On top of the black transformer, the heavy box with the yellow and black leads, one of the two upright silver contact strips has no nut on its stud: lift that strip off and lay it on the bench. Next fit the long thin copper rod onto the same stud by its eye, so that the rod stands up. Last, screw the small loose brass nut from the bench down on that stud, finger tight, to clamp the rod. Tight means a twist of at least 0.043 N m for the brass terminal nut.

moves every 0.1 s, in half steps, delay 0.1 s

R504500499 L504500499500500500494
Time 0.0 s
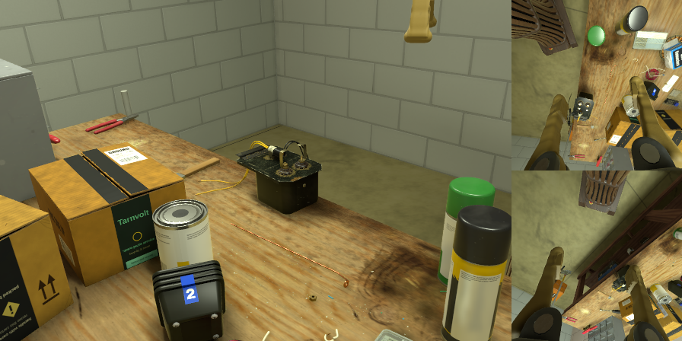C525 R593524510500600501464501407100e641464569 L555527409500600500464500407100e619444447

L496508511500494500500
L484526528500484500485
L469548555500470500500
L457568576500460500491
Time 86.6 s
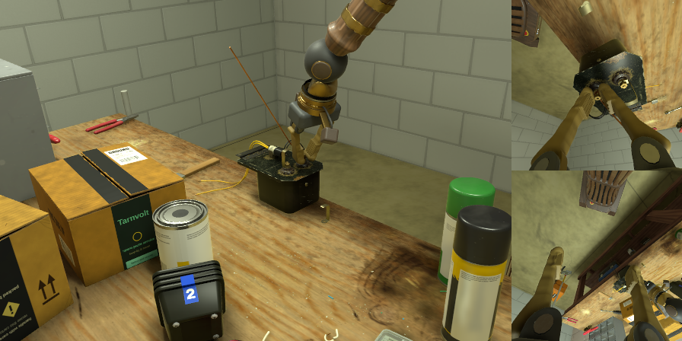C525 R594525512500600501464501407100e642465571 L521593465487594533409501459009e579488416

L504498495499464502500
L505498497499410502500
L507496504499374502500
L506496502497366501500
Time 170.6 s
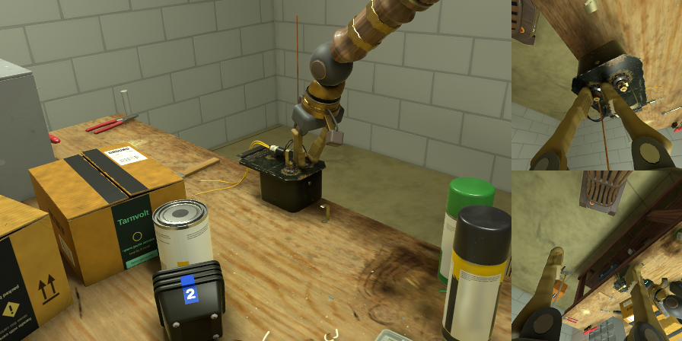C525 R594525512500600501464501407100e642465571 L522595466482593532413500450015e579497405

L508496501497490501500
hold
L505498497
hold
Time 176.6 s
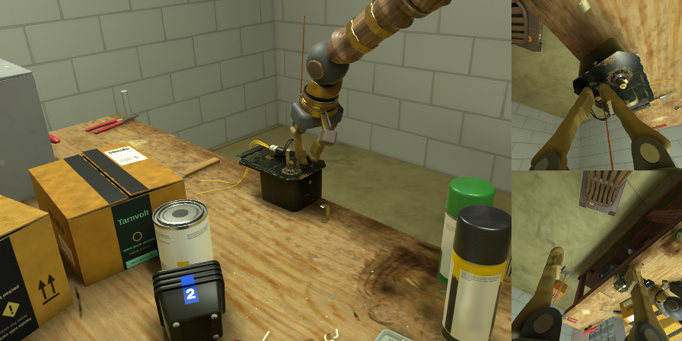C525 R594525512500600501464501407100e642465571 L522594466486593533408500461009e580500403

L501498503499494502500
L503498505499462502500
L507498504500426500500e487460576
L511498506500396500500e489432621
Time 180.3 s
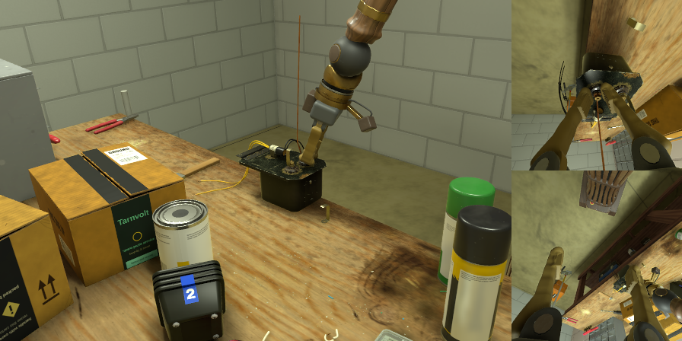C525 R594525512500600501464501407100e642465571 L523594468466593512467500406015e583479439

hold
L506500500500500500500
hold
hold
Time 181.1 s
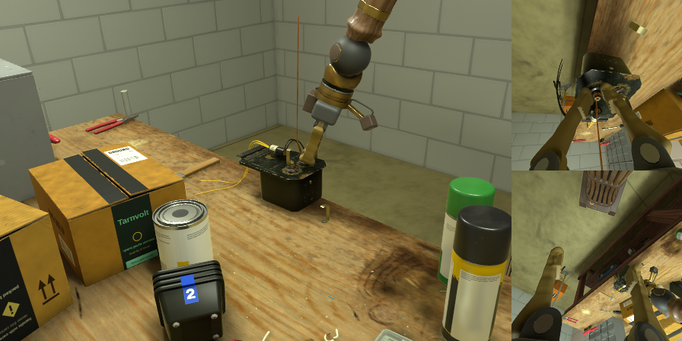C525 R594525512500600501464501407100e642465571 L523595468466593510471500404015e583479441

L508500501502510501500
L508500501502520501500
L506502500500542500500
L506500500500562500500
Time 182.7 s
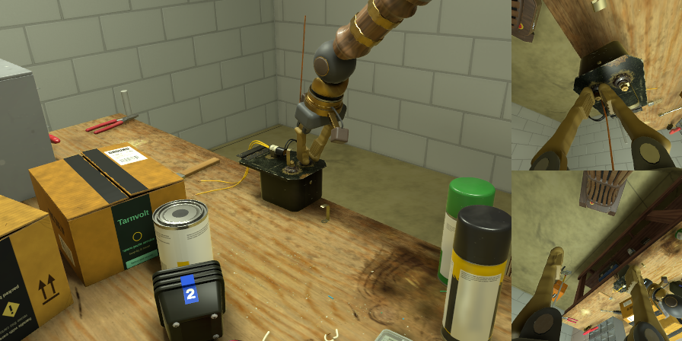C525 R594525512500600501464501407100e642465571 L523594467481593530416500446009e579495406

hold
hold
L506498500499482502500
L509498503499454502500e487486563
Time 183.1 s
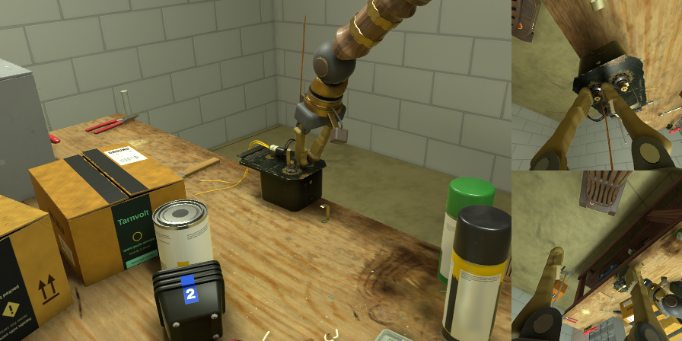C525 R594525512500600501464501407100e642465571 L522595467481593530416500446015e579495407

L511498506500426500500e490460606
L511498506500410500500e496448644
L509498503500412500500e501460654
L508498503499424502500e503482634
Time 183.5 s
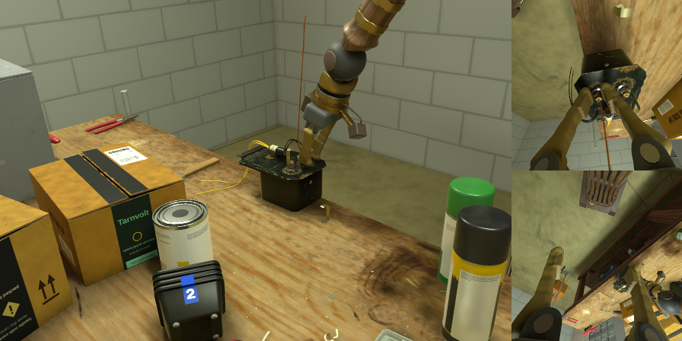C525 R594525512500600501464501407100e642465571 L523595467472593523437500422015e580486419

L508498503499446502500e501504591
Le493522546
L508500503500492500493
L506500500500508500500
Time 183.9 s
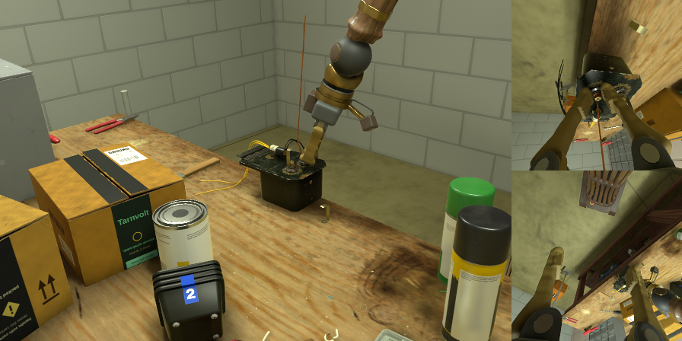C525 R594525512500600501464501407100e642465571 L523595468466593511469500405015e583479439

L506500500500528500500
L506500500500552500500
L504498499499572502500
L502498501501582503497
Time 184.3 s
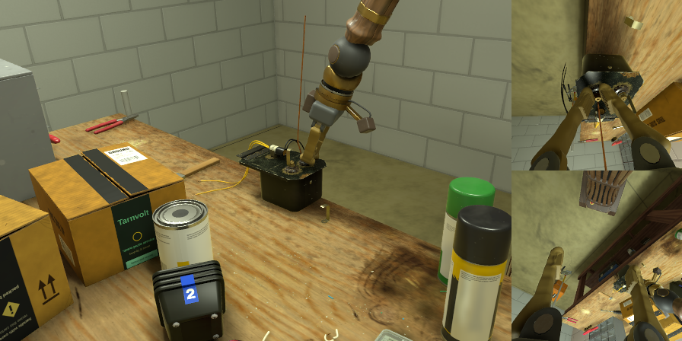C525 R594525512500600501464501407100e642465571 L523595467469594516453500412010e581480433

L500498500501580503500
L498498499501570503500
L498498499501552503500
L500498500
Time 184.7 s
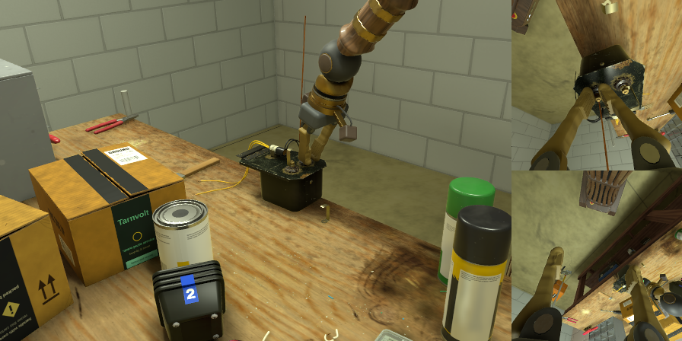C525 R594525511500600501464501407100e642465571 L523595467478594528421500439009e579491410

hold
hold
hold
hold
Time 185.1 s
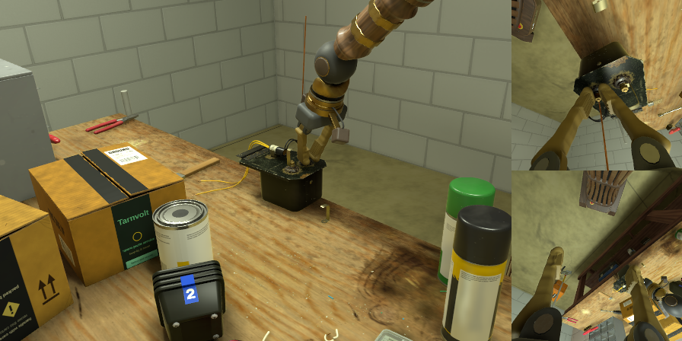C525 R594525512500600501464501407100e642465571 L523595467481593530416500446009e580495406

L503498499
L504498499499500502506
hold
hold
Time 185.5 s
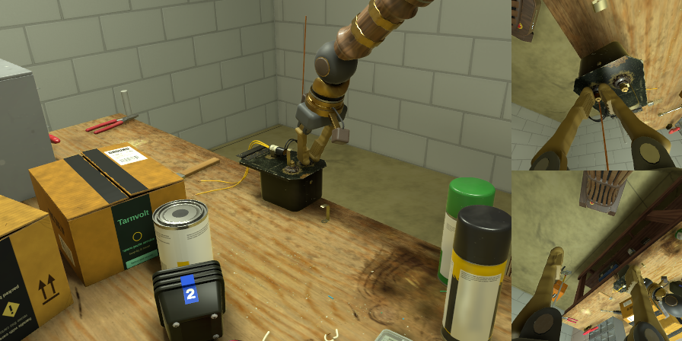C525 R594525512500600501464501407100e642465571 L523595467480593530416500446013e580495406

hold
hold
hold
hold
hold
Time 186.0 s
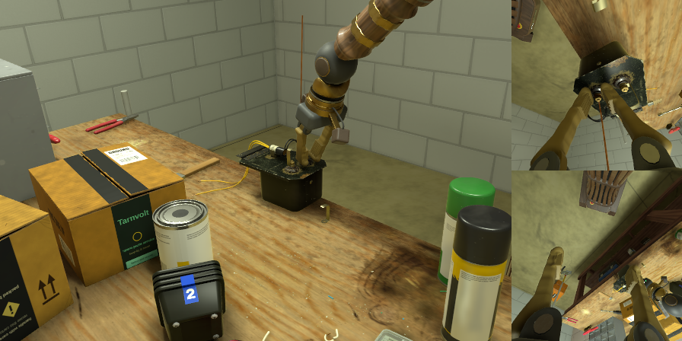C525 R594525512500600501464501407100e642465571 L523595467480593530416500446015e580495406

hold
L504496499500486500500
L504496501500470500500
L506496506498444499500e487478576
L508496507498426499500e490462611
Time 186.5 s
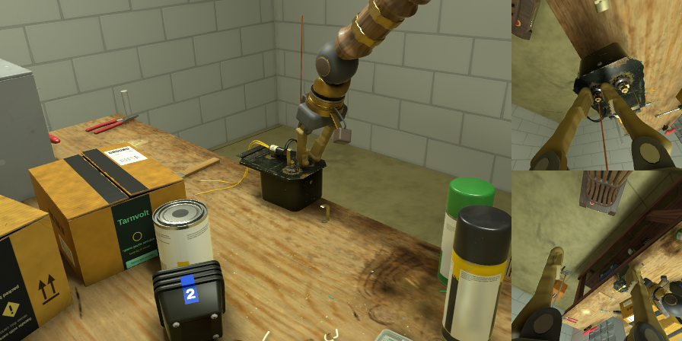C525 R594525512500600501464501407100e642465571 L523595467479593530418500443015e580494408

L509496505500426500500
L508498503499436502500
L506498500499460502500
L506498500499478502494
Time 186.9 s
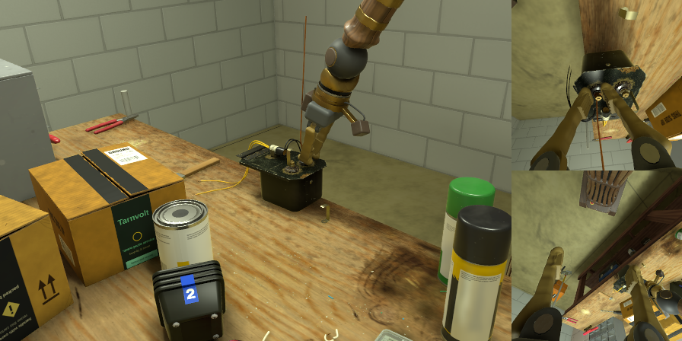C525 R594525512500600501464501407100e642465571 L523595468470593519447500415015e580483425

hold
hold
L508500501500500500497
hold
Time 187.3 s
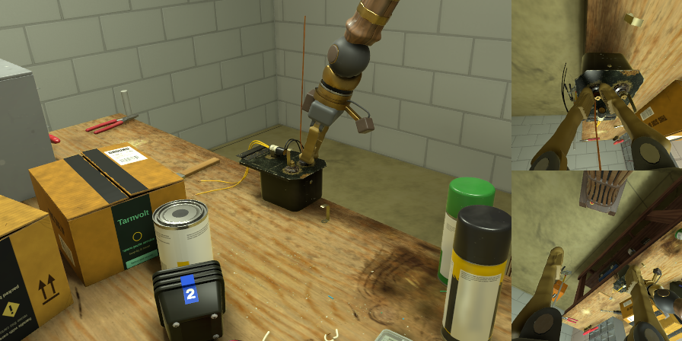C525 R594525512500600501464501407100e642465571 L523594468468593516456500410010e581481431

hold
L508500501500504500500
L508500501500516500500
L506500500500532500500
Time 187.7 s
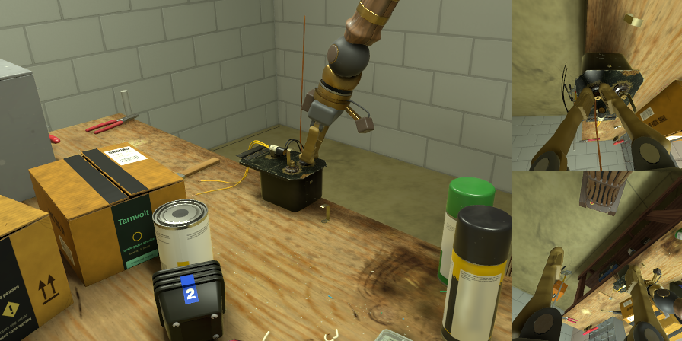C525 R594525512500600501464501407100e642465571 L523594468468594516456500410010e581481430

L506500500500546500500
L504500499501556503500
L503498499501560503500
L503498499501562503500
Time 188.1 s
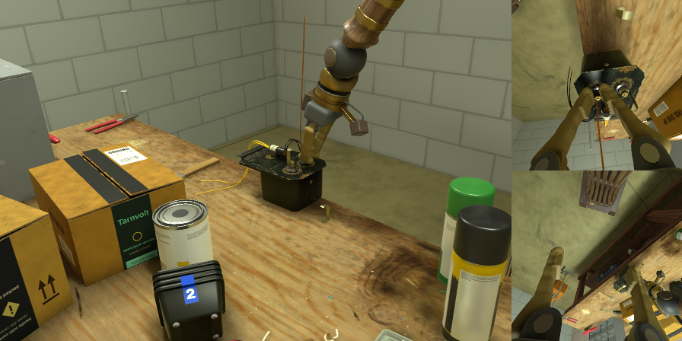C525 R594525512500600501464501407100e642465571 L523594467472594521438500422009e580486419

L502498501502558501500
L502498501502554501500
L502498501502544501500
L502498501499534502500
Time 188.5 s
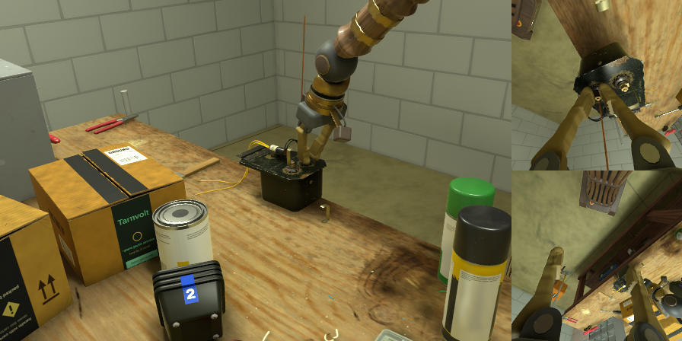C525 R594525512500600501464501407100e642465571 L523594467480594529418500443009e580495406

L502498501499522502500
hold
hold
hold
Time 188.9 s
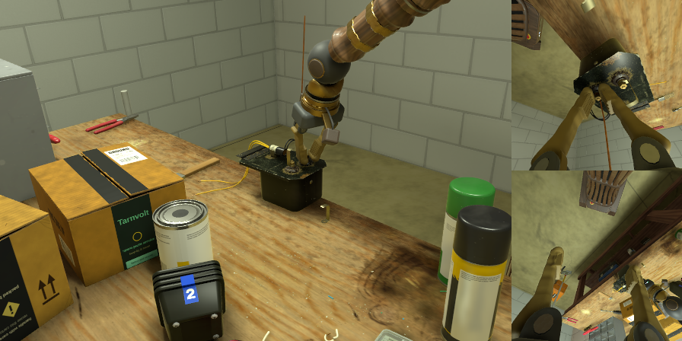C525 R594525512500600501464501407100e642465571 L523594467486593533409500459009e580500403

hold
L504498499500500500500
hold
hold
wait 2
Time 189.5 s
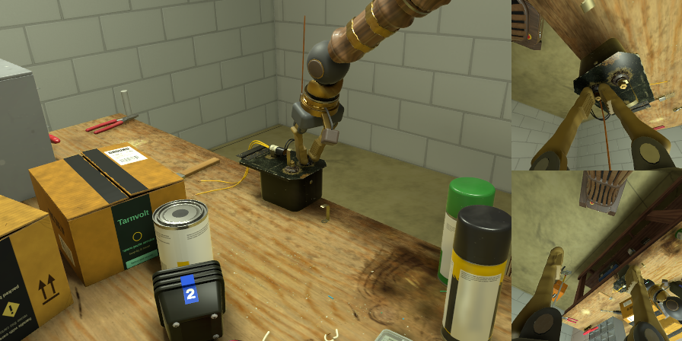C525 R594525512500600501464501407100e642465571 L523594467486593533409501459009e580500403

hold
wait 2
L504498499500500500506
hold
hold
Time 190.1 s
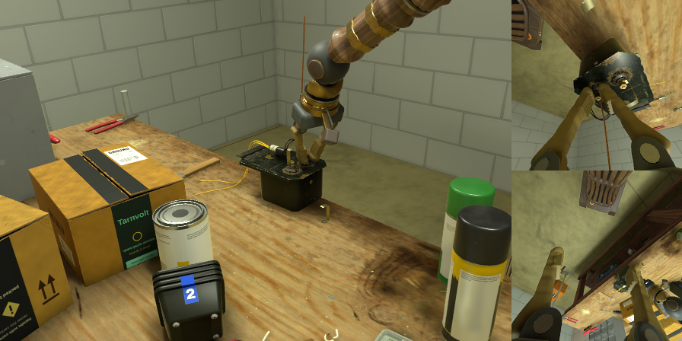C525 R594525512500600501464501407100e642465571 L523594467486593533409501459010e580500403

L505496497
hold
hold
hold
hold
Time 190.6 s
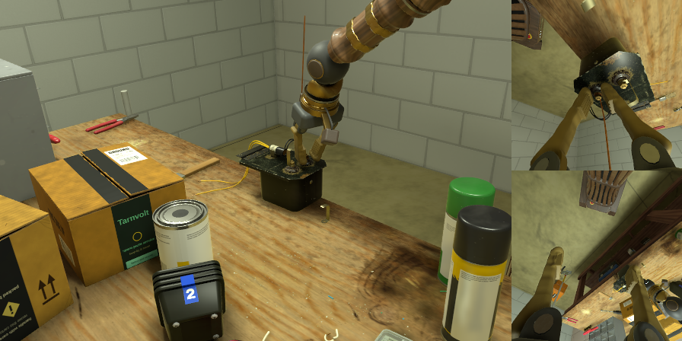C525 R594525512500600501464501407100e642465571 L523594467486593533409501459015e580500403

hold
L505498497499500502500
L506496496499502504500
hold
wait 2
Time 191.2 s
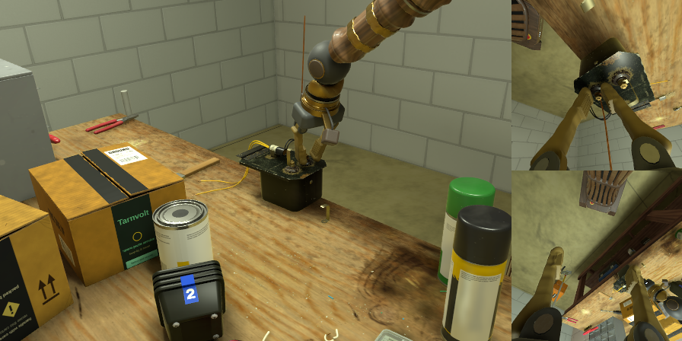C525 R594525512500600501464501407100e642465571 L523594467486593533409500459015e580500403

L504498499498498499500
L501500503498488499500
L500502506498476499500
L500502506499462502500
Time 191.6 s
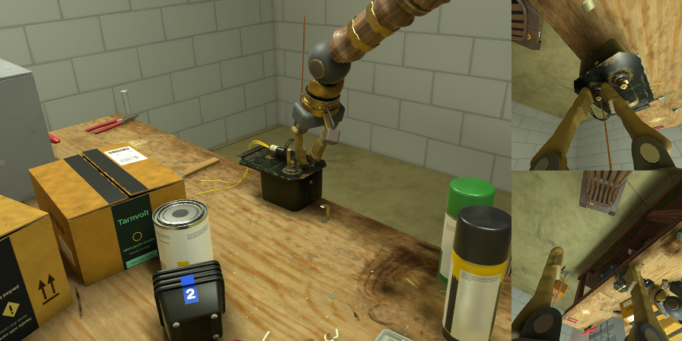C525 R594525512500600501464501407100e642465571 L523594467485593532410500457015e580499403

L503500503499454502500
L504498499499458502500
L506496500499468502500
hold
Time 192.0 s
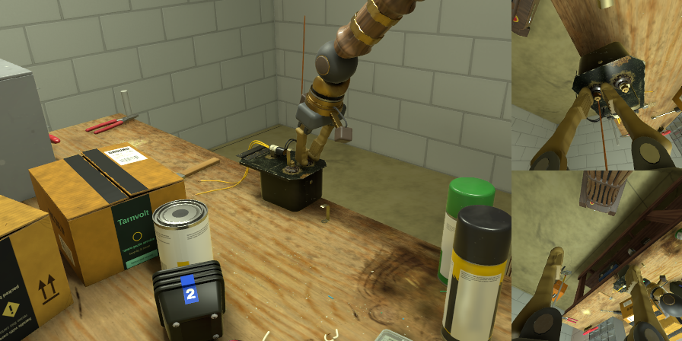C525 R594525512500600501464501407100e642465571 L522595468478593528421500439015e579493409

L506498500499492502493
L505498497
hold
hold
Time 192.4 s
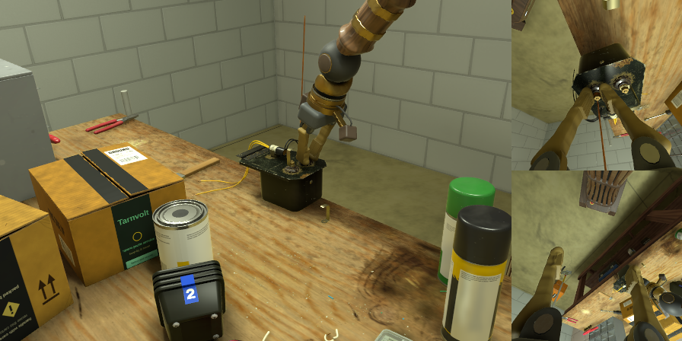C525 R594525512500600501464501407100e642465571 L522595468476593527426500433011e579491412

hold
L506498500498504499497
L504498499498508499500
L505496497498516499500
L505496497499524502500
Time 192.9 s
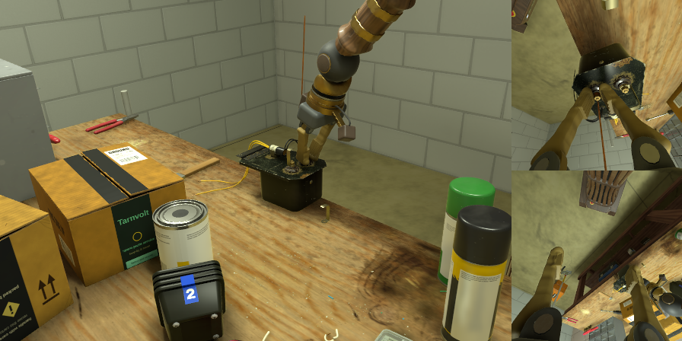C525 R594525512500600501464501407100e642465571 L522595468477594527424500434011e579491412

L505496497499528502500
L503496499499530502500
L503496499500530500500
L503496497500530500500
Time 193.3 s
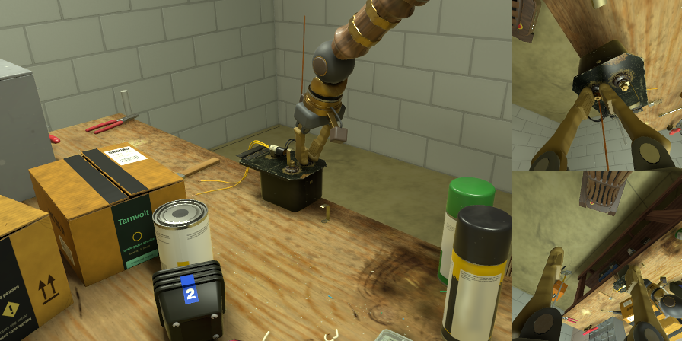C525 R594525512500600501464501407100e642465571 L522595468481594530415500448010e579495408

L503498497500528500500
L503498497499522502500
L503498497499514502500
hold
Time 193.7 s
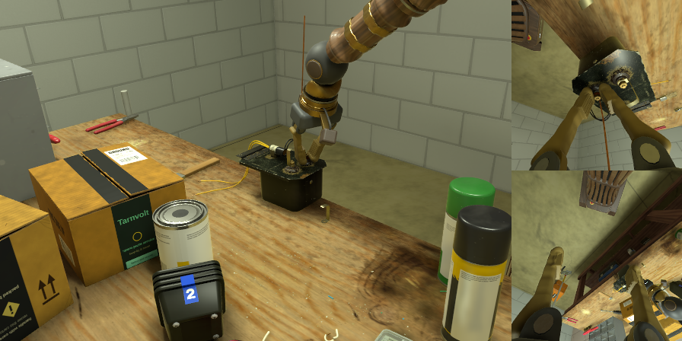C525 R594525512500600501464501407100e642465571 L522595468486594532409500460010e579500404

hold
L503498497499502502500
hold
hold
hold
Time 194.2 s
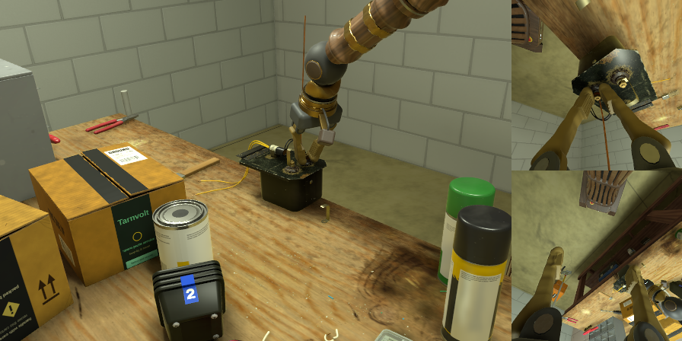C525 R594525512500600501464501407100e642465571 L522595468487593533407500463010e579500404

hold
L504500499
hold
hold
L504502499
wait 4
L505500497
L506498496500500500505
hold
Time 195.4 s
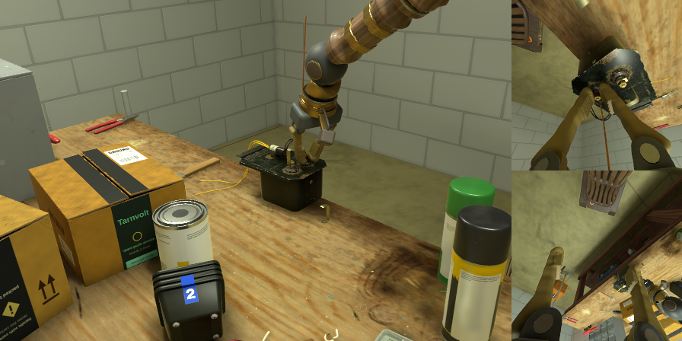C525 R594525512500600501464501407100e642465571 L522595468487593533407500463010e579500404

hold
hold
L504494499497498501500
L504494499497484501500
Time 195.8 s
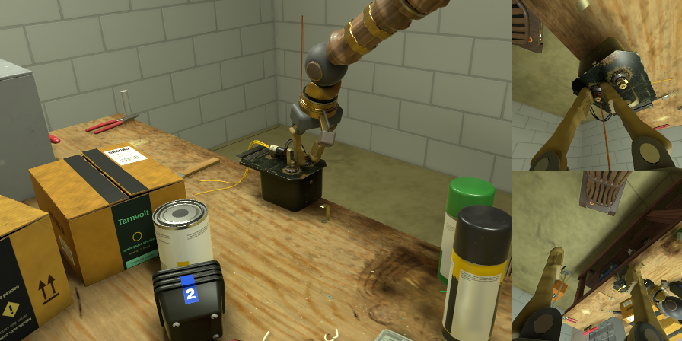C525 R594525512500600501464501407100e642465571 L522595467487593533407500463015e579500404

L505492497499470502500e489500532
L507492498500456500500e491488539
L506490500500454500500e491484546
L506492500500466500500e489492545
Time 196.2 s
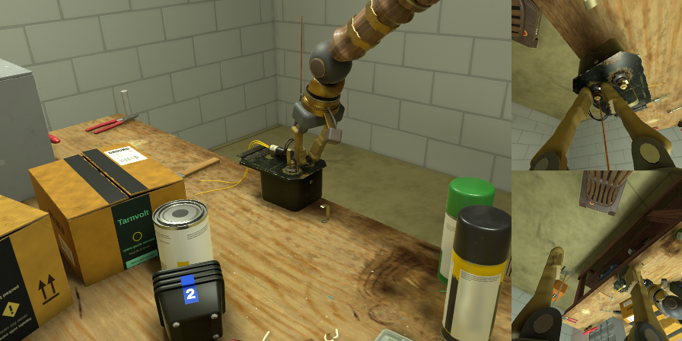C525 R594525512500600501464501407100e642465571 L522594467482593531413500451015e579497405

Le490508530
hold
L505498497497498501496
hold
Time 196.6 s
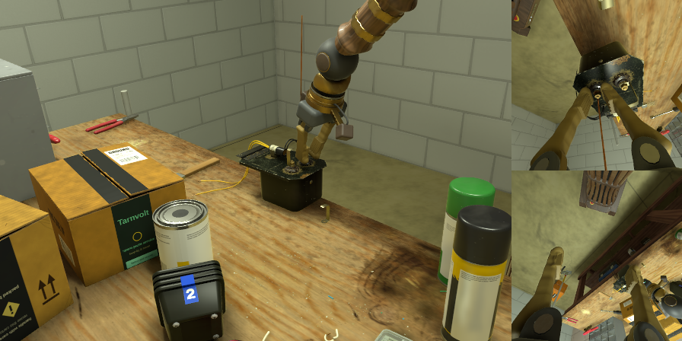C525 R594525512500600501464501407100e642465571 L523594467478593528421500439015e580493409

hold
hold
hold
hold
hold
